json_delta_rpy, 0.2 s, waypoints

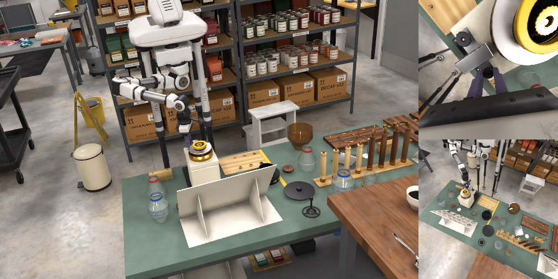R 630 -41 206, -1 1 -100, 94 -33 -1, 23. Base. Camera 2274 -205 1117, -87 14 -48, 23 97 -12

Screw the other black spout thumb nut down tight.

{"arm": {"position": {"x": 0.2, "y": 0.8, "z": 0.3}, "rotation": {"roll": 0.0, "pitch": 0.0, "yaw": 1.0}, "grip": 0.28}, "base": {"forward": 0.4, "left": -0.4, "turn_left": 0.0}}
